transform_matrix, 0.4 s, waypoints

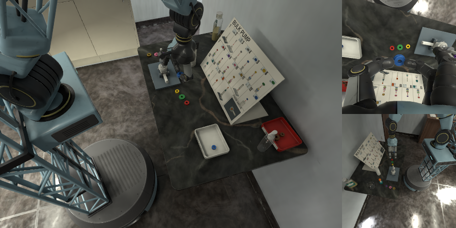R 546 -53 933, -5 5 -100, 16 99 4, 22, tips 0 -23 158, 30 95 176, 0 22 159, -30 95 176. Camera 202 -561 1551, 27 48 -83, 84 -54 -4
matrix: -0.986 0.157 -0.050 0.546 0.155 0.987 0.048 -0.053 0.057 0.040 -0.998 0.933; gripper: 0.022; thumb: 0.000 -0.023 0.158; index: 0.030 0.095 0.176; middle: 0.000 0.022 0.159; ring: -0.030 0.095 0.176

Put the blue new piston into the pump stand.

matrix: -0.909 0.414 -0.037 0.555 0.413 0.910 0.028 0.033 0.045 0.010 -0.999 0.968; gripper: 0.008; thumb: 0.000 -0.019 0.156; middle: 0.000 0.018 0.157
